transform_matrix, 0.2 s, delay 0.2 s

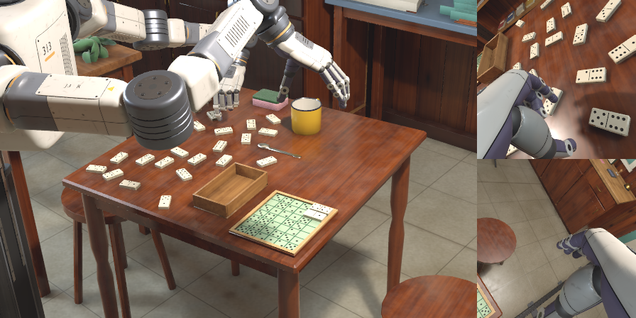R 624 17 375, 0 0 -100, 100 0 0, 96, tips 15 -12 123, 21 106 124, 4 106 125, -13 107 122, -28 104 102. L 344 630 39, 0 -2 -100, 29 96 -2, 38, tips 15 -10 125, 15 -83 125, 6 -43 74, -10 -40 66, -22 -39 59. Base. Camera 687 -1289 983, -14 86 -49, 99 13 -5
right matrix: 0.000 1.000 0.000 0.624 1.000 0.000 0.000 0.017 0.000 0.000 -1.000 0.375; gripper: 0.096; thumb: 0.015 -0.012 0.123; index: 0.021 0.106 0.124; middle: 0.004 0.106 0.125; ring: -0.013 0.107 0.122; little: -0.028 0.104 0.102
left matrix: -0.956 0.294 -0.004 0.344 0.294 0.956 -0.018 0.630 -0.002 -0.018 -1.000 0.039; gripper: 0.038; thumb: 0.015 -0.010 0.125; index: 0.015 -0.083 0.125; middle: 0.006 -0.043 0.074; ring: -0.010 -0.040 0.066; little: -0.022 -0.039 0.059
base: 0.000 0.000 0.000

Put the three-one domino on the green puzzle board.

right matrix: 0.000 1.000 0.000 0.625 1.000 0.000 0.000 0.017 0.000 0.000 -1.000 0.375
left matrix: -0.995 0.102 -0.001 0.321 0.102 0.995 -0.019 0.619 -0.001 -0.019 -1.000 0.054; gripper: 0.037; thumb: 0.015 -0.011 0.125; middle: 0.006 -0.044 0.074; ring: -0.010 -0.041 0.066; little: -0.021 -0.039 0.059
